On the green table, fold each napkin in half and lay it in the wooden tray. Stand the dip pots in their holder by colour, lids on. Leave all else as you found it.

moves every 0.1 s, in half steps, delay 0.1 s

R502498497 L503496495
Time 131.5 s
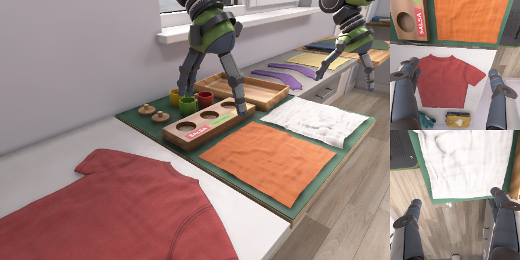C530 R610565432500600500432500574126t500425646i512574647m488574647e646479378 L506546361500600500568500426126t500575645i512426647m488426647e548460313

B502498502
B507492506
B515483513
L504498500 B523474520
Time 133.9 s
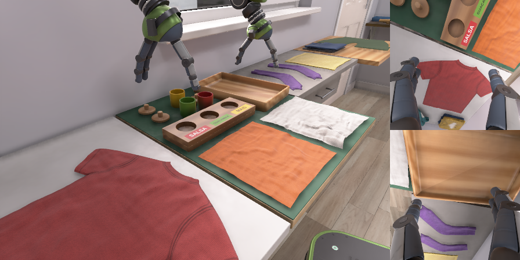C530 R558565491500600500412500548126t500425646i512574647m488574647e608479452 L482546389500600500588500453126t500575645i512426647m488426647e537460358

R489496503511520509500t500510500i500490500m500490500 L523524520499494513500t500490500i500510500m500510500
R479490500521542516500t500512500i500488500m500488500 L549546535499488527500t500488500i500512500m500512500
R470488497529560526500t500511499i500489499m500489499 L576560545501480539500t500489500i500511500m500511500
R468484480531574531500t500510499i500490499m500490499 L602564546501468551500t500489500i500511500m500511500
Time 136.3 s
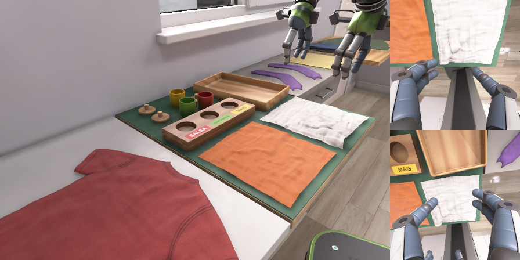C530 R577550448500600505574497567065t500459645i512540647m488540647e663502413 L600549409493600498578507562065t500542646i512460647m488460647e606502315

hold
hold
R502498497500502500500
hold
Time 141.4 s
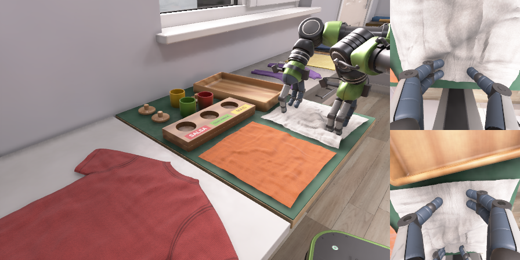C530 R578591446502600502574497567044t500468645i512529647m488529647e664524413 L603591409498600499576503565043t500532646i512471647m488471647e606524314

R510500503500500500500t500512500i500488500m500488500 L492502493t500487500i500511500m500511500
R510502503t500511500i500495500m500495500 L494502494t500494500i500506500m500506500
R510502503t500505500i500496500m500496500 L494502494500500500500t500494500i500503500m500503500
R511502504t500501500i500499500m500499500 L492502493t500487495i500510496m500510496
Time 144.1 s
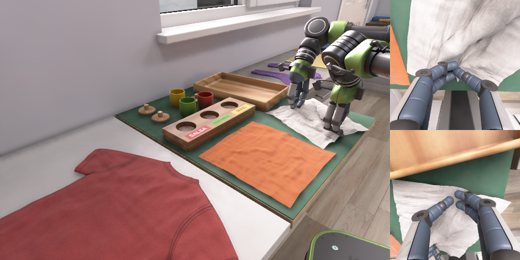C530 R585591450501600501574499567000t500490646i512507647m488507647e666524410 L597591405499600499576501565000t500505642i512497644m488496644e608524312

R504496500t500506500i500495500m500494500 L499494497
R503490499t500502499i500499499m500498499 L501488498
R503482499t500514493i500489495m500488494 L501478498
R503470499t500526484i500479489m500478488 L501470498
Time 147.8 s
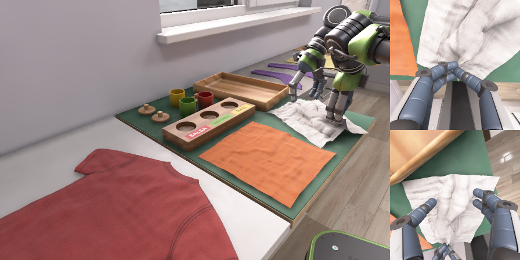C530 R590582446500600500592500539069t500456644i512542648m488542648e676522403 L597583405499600499576501565000t500505642i512497644m488496644e608524311

hold
Rt500501500
hold
R501502498
R501508498502500497500t500501501
R501518498
R501530498503500495500
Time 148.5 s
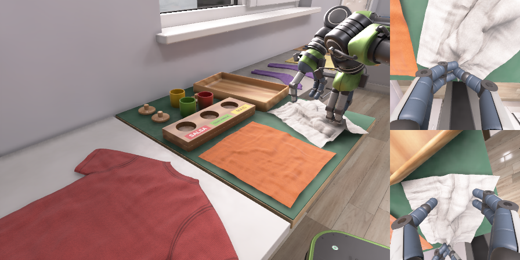C530 R590583446500600500592500538066t500457645i512541647m488541647e677522403 L597583405499600499576501565000t500505642i512497644m488496644e608524311

R501536498503500495500
R501536498
R501530498
R500522500
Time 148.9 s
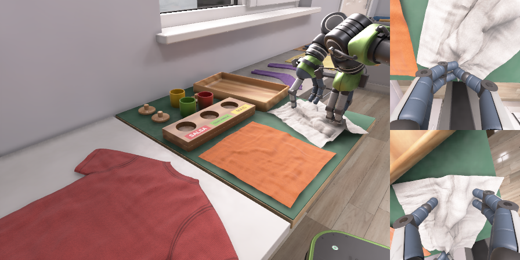C530 R590588446503600501592497538066t500458646i512541647m488541647e676522404 L597583405499600499576501565000t500505642i512497644m488496644e608524311

R500514500
R500508500
R501504498
hold
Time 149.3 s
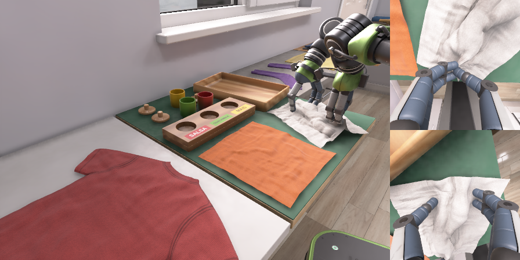C530 R590591446503600501592496538065t500458646i512541647m488541647e676522404 L597583405499600499576501565000t500505642i512497644m488496644e608524311

hold
R503502499t500506500i500494500m500494500 L500498500
R504500500t500512500i500488500m500488500
R506500501i500488500
R509500500t500512500i500487500m500487500
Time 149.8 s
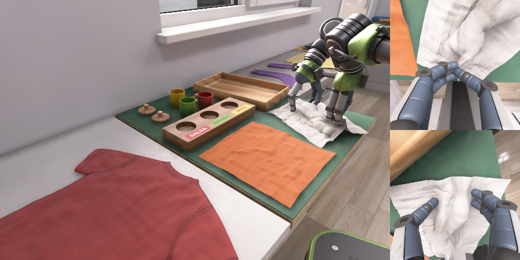C530 R590591446503600501592497538058t500461646i512536647m488536647e676522404 L597583405499600499576501565000t500505642i512497644m488496644e608524311

Rt500512499i500487499m500487499
R509502500t500513499i500487499m500486499
R506502501500500500500t500513500i500494500m500492500
R506500501t500505500i500495500m500495500
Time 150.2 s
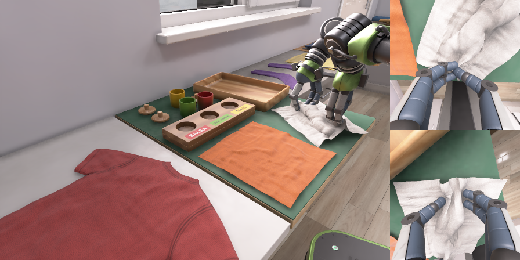C530 R591591446503600501592497538028t500476645i512521647m488521647e676522404 L597582405499600499576501565000t500505642i512497644m488496644e608524311

R506500501t500505500i500496500m500496500
R508500502t500506497i500495498m500495498
Rt500519492i500486494m500486494
R506500501t500527486i500479490m500479490
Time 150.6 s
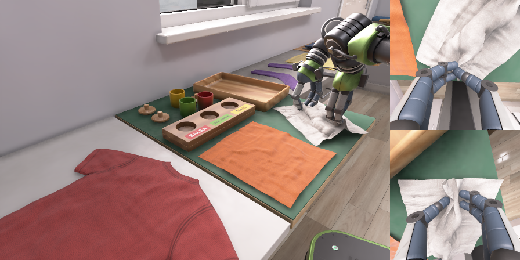C530 R592591447503600501592497538015t500483645i512515646m488515646e676522403 L597582405499600499576501565000t500505642i512497644m488496644e608524311

R506500501t500520490i500484493m500484493
R506500501499500502500t500510496i500491498m500490497
Rt500506498i500495499m500494499
R505498498t500503500i500497500m500496500
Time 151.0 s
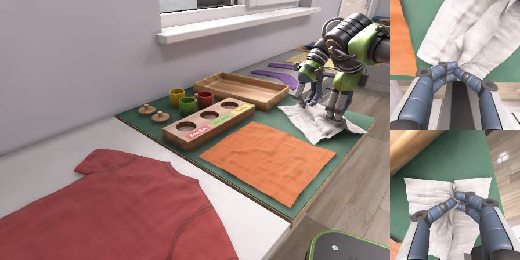C530 R593591447503600501592497538000t500495640i512506643m488507643e676522403 L597582405499600499576501565000t500505642i512497644m488496644e608524311

R506500501t500501500i500499500m500498500
R506500501t500499501i500500501m500499500
R506500501t500498502i500501501m500500501
R506500501t500497502i500502501m500501501
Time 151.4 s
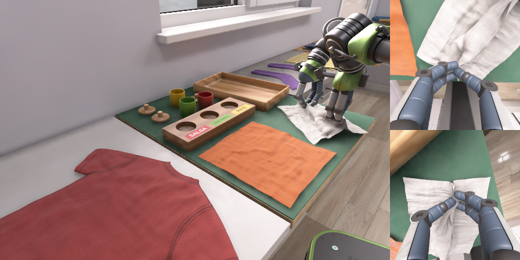C530 R593591447502600501592498538000t500493642i512507644m488507644e677522402 L597582405499600499576501565000t500505642i512497644m488496644e608524311

Ri500502501
Rt500498501m500501501
Ri500502501
Rt500498501m500502501
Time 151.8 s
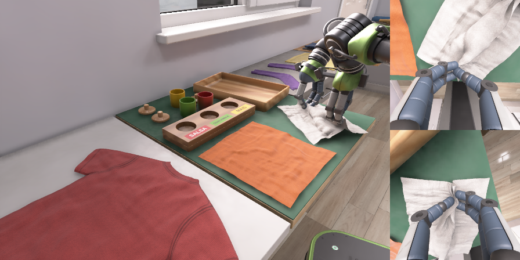C530 R594591448502600501592498538002t500490644i512509646m488508646e677522402 L597582405499600499576501565000t500505642i512497644m488496644e608524311

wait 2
R503498499t500506498i500495498m500495498
R504500500t500517491i500486494m500486493
R506500501501500503500t500526483i500478489m500478488
Rt500526483i500479489m500478488
R504498500
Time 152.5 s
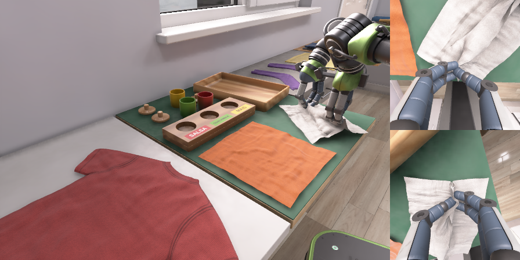C530 R594591448502600501592498538000t500494642i512506644m488506645e677521402 L597582405499600499576501565000t500505642i512497644m488496644e608524311

R503496499
R503494499
R501488498
R501478498
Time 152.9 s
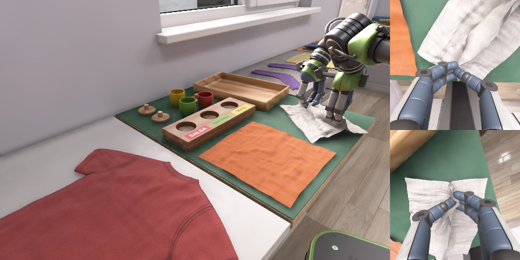C530 R595591448501600501592499538000t500494642i512506644m488505644e677521401 L597582405499600499576501565000t500505642i512497644m488496644e608524311

R501468498
R501462498
R501460498
R501468498
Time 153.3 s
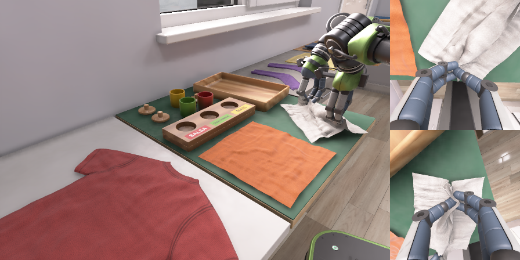C530 R595587448501600501592499538000t500494642i512506644m488505644e678521401 L597582405499600499576501565000t500505642i512497644m488496644e608524311

R500476500
hold
hold
hold
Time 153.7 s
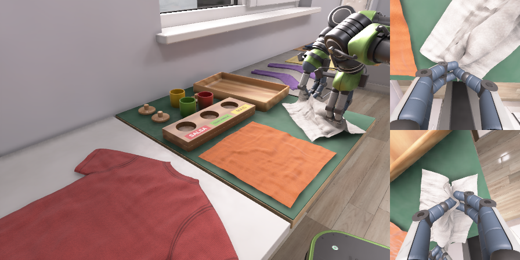C530 R595583448501600501592499538000t500494642i512506644m488505644e678521400 L597582405499600499576501565000t500505642i512497644m488496644e608524311

hold
R503488499 L501490498
R501476498 L501478498
R501452498 L501454498
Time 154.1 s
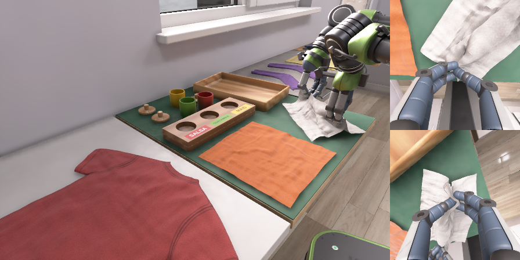C530 R595582448501600501592499538000t500494642i512506644m488505644e678521400 L597582405499600499576501565000t500505642i512497644m488496644e608524311

R500430500 L500430500
R491408504500498500500 L495410504502500501500
R481398510502496501500 L488398514
R460400521503492502500 L474400526505498503500
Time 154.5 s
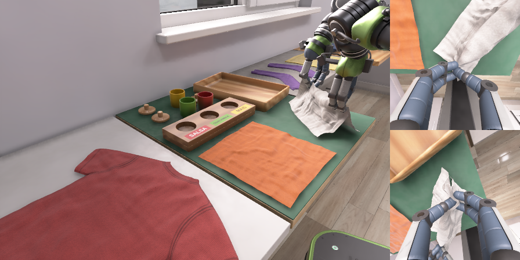C530 R594571448501600501592499538000t500494642i512506644m488505644e678521401 L597571405499600500576501565000t500505642i512497644m488496644e608524311

R440408533505488503500 L461406540506498506500
R417422545506482506500 L446422555508498507500
R401436554508478507500 L436436565509496508500
R388454561509476508500 L426454573510496510500
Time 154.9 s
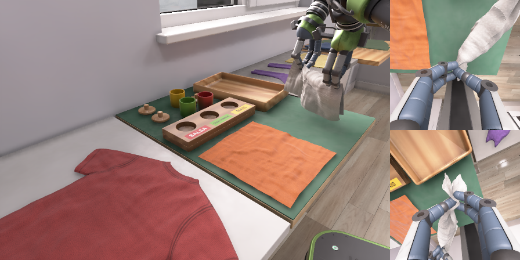C530 R585557454499600504589499545000t500494642i512505644m488505644e669523408 L590557412496600503576501565000t500505642i512497644m488496644e606525318

R380470566511474509500 L423470580512496511500
R377484568512472511500 L419484583514496512500
R374492569512470511500 L418492585514496512500
R373496571512470511500 L417496586514494512500
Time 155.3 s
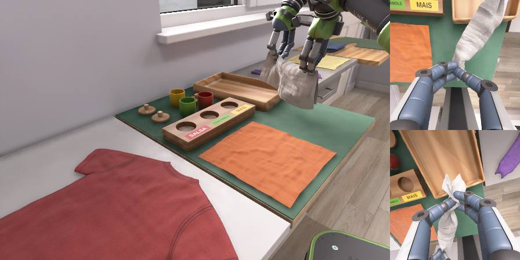C530 R566553464493599509582500557000t500494642i512505644m488505645e653524420 L578553424491599509574501567000t500505642i512497644m488496644e601524330

R374496569512472511500 L418498585514494512500
R378496566512474511500 L420498581514496512500t500476485
R387496562510476510500 L425498577512496511500
R397498557509478508500 L431496569511496509500
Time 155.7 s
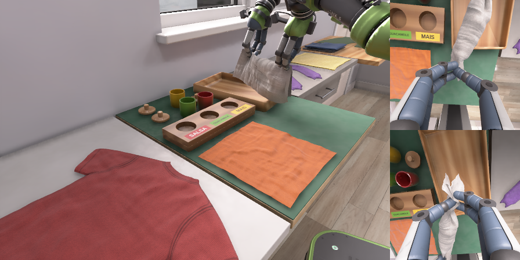C530 R546553476486598513572501569000t500494642i512505644m488505645e637521431 L565553438485598516572500569000t500505642i512497644m488496645e596522340

R405498550508482507500 L439496564509496508500
R415498544508486507500 L446498555509498508500
R427496539506488506500 L453498547508498507500
R445496529504490505500 L464498535
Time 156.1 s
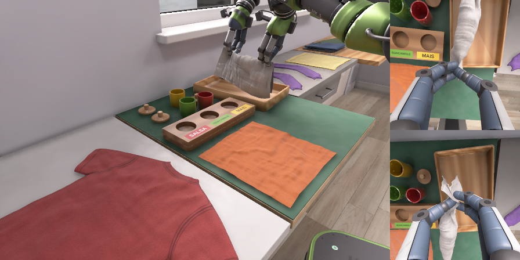C530 R530553484482597516565500576000t500494642i512505644m488505645e624515440 L555552449480596520571500570000t500505642i512497644m488496645e591519349

R464496519 L476496523
R481498510 L489498512
L495498504502500501500
R498498499502500501500
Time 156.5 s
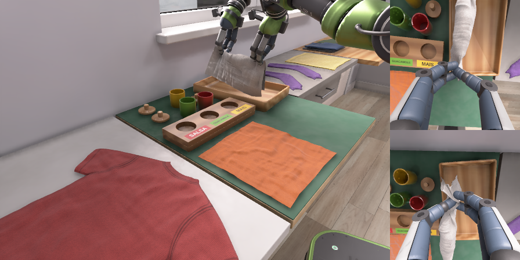C530 R524553487480597516563500578000t500494642i512505644m488505645e618511444 L551552453479595521571500571000t500505642i512497644m488496645e588517353

hold
hold
hold
hold
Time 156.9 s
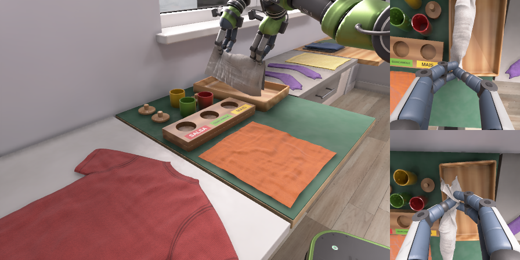C530 R524553488479596517563500578000t500494642i512505644m488505645e618511444 L550552453479595522571500571000t500505642i512497644m488496645e588517353

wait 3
R501508498 L501508498
R503520499 L501522498
R503544499 L503546499
R504564500 L503566502
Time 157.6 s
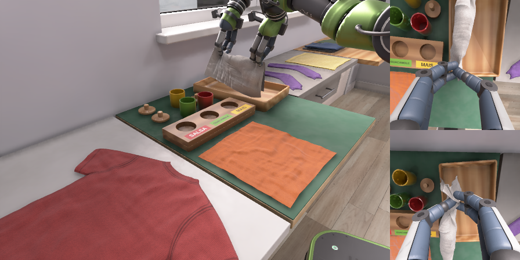C530 R524554488479596517563500578000t500494642i512505644m488505645e618511444 L550554453479595522571500571000t500505642i512497644m488496645e588517353

R505580503502498501500 L507580504
R509584505 L511586509
R510580510 L521580519
R513572514 L532572532
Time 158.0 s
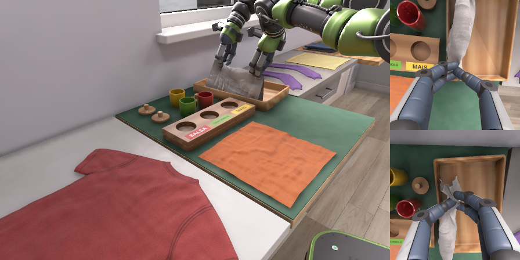C530 R525567489479596517562500578000t500494642i512505644m488505645e619511443 L551567454479595522571500571000t500505642i512497644m488496645e589517352

R516562520 L540562543
R518556526 L543556550
R520552534 L543554554
R521552540 L539550557
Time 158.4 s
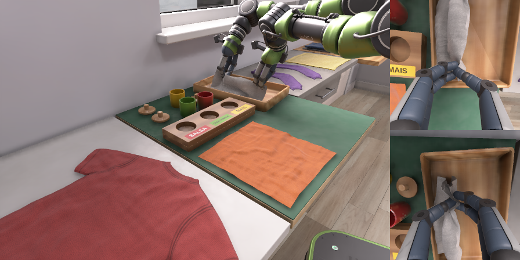C530 R527577492479596517562500578000t500494642i512505644m488505645e619511445 L557577461479595522571500571000t500505642i512497644m488496645e590516356

R524550543 L538550556
R522546542 L532546553
R520536534 L527538543
R514526524 L520526530
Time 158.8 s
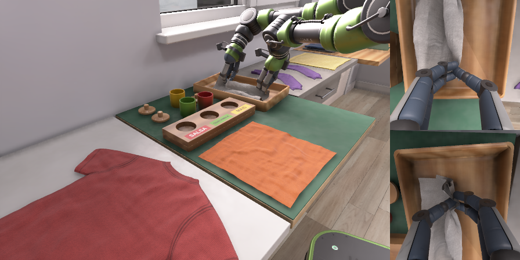C530 R530585499479596517562500578000t500494642i512505644m488505645e618509449 L563585470479595521571500571000t500505642i512497644m488496645e589511365

L514514515
R505506503
L503500499
hold
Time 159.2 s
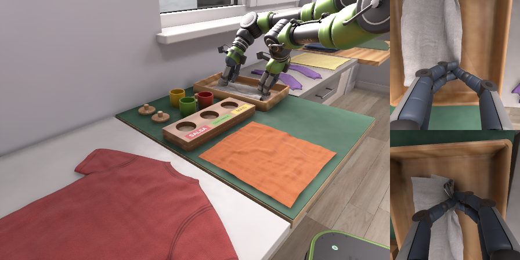C530 R531588501479596517562500578000t500494642i512505644m488505645e617507452 L565588473479595522571500571000t500505642i512497644m488496645e589508370

hold
hold
hold
R499496497
L499496497
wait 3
L503498499
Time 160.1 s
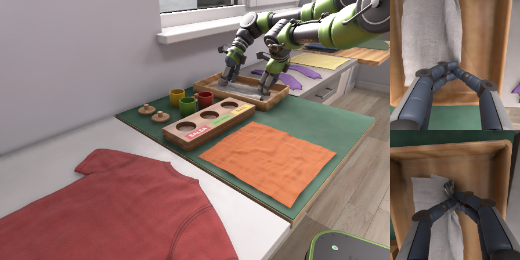C530 R531588502479596517562500578000t500494642i512505644m488505645e617507452 L564588474479595522571500571000t500505642i512497644m488496645e589508370

L505498503
L511498509
L515498513
L515498513499500502500
L513498510
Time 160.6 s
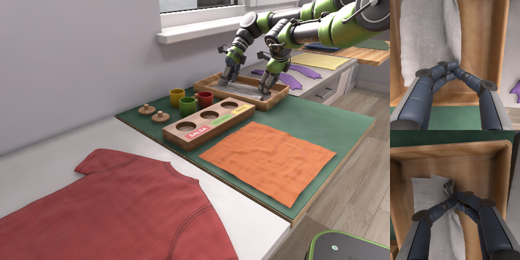C530 R531588502479596517562500578000t500494642i512505644m488505645e617507452 L566588475479595522571500571000t500505642i512497644m488496645e589507372

hold
hold
L501498498
L501498498
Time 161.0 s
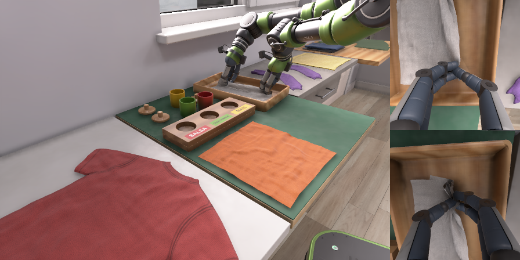C530 R531588502479596517562500578000t500494642i512505644m488505645e617507452 L567588476478595521571501571000t500505642i512497644m488496645e590506373

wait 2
R503496499t500524484 L503498499t500477485m500520488
R504496500t500517490i500487493m500486492 L504498500t500484491i500512494m500513493
R505496503t500501499i500501499m500500499 L505498503t500500499i500497500m500499499
R505498503t500489503i500511502m500510502 L505496503503500499500t500512504i500487503m500488502
R506498501505500496500t500487503i500512502m500512502 L503494502507500495500t500514504i500485503m500486502
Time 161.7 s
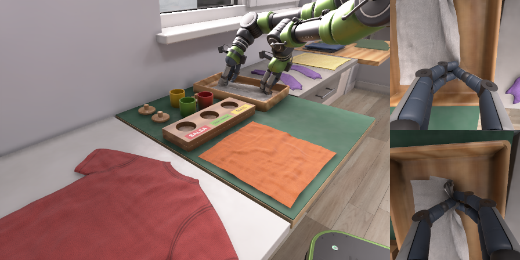C530 R532588502479596517562500578000t500494642i512506644m488506645e617507452 L567588477478595521571500571000t500505642i512497644m488496645e590505374

R508496502512500491500t500487503i500511502m500511502 L503492499513500489500t500514504m500487502
R510494506522502481500t500495501i500505501m500505501 L502490497525500480500t500506501i500495501m500495501
R516492512534502473500i500501501 L504490497535500471500t500501500m500499500
R519490515536502470500 L505488498538500469500
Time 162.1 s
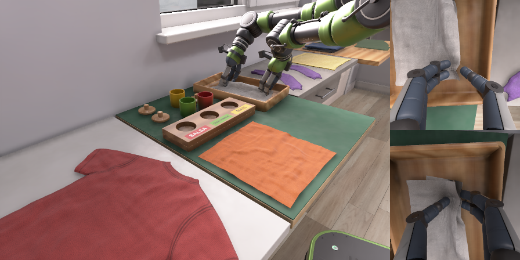C530 R533588503483596522562493578019t500481645i512517646m488517647e617508451 L568587478483595527571493571020t500519646i512483647m488482647e589507372

R520482514535500471500 L506480501535500471500
R518466508 L508464498
R516448500509500492500 L508448493509500492500
R513434493499500502500 L509434489499502502500
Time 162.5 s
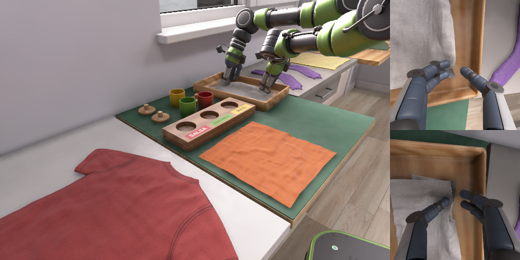C530 R536586506497592539560471575019t500482645i512517647m488517647e616509447 L569585478497590544568470567019t500519645i512483647m488482647e588510366

R511428488493500505500 L509430484494500506500
R508438486492500507500 L506438485492500507500
R506452490 L505454487
hold
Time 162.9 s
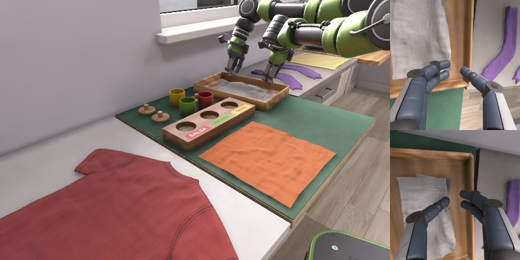C530 R537575505496593537560473575018t500482645i512517647m488517647e619511445 L570575477496590542568472567019t500519645i512483647m488482647e590513361

L500486496499500502500
R499494497 L499494497499500502500
hold
hold
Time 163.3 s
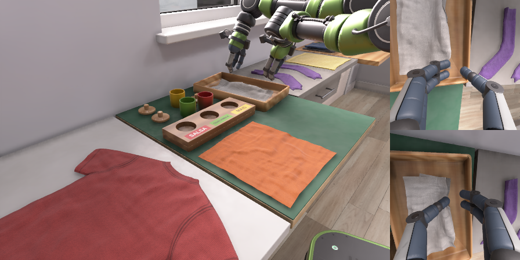C530 R538573504495593536560474576018t500482645i512517647m488517647e620512445 L570572476495591541569474568019t500519645i512483647m488482647e591514360

hold
R501498494499506502500t500496500i500505500m500504500 L500498479498498499500t500504500i500496500m500496500
R502500488497512501500t500487500i500513500m500513500 L499498458497496498500t500512500i500487500m500488500
R504502477493522501500t500480500i500521500m500520500 L494500416492492498500t500520500i500479500m500480500
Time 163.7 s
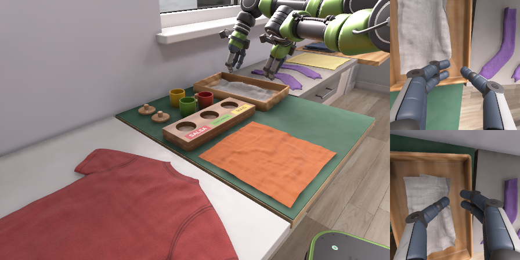C530 R538572504495593535561475575022t500480645i512519647m488519647e620512445 L570571475494591540568474568023t500520645i512481647m488481647e591514360

R505504466491532500500t500475500i500525500m500525500 L493500379488490498500t500519500i500481500m500481500
R507506458488540500500t500478500i500523500m500523500 L490500347484486496500
R508508454488546500500 L489498333482484495500
R507508451488548500500 L487498327482484495500
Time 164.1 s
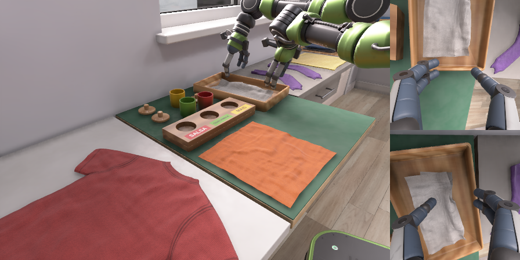C530 R538573500500595532571478567071t500455646i512543647m488543647e621513443 L569572460494593535565477573060t500540646i512462647m488462647e594519347

R506508453488548500500 L486500325481484494500
R508508454488548500500 L486500325480484495500i500499500
R509510452488548500500 L487500323480482495500
R508508454488548500500 L487500323480482495500
